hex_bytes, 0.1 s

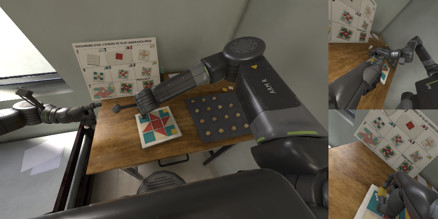R -114 463 335, -5 100 -2, -32 0 95, 11, tips 17 28 107, 18 64 108, 7 44 64, -10 42 57, -21 41 52. L -253 354 203, 80 17 -58, -55 -21 -81, 0, tips 54 -100 78, 23 -47 56, 6 -37 54, -12 -35 50, -28 -37 61. Base. Head -10 52. Camera 1474, 0 79 61, 100 0 0

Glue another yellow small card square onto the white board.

8127DD8287F781B81CFFF800800800800800800800800800800800800800800800800800800800800800FFF800800800800800800800800800800800800800800800800800800800800
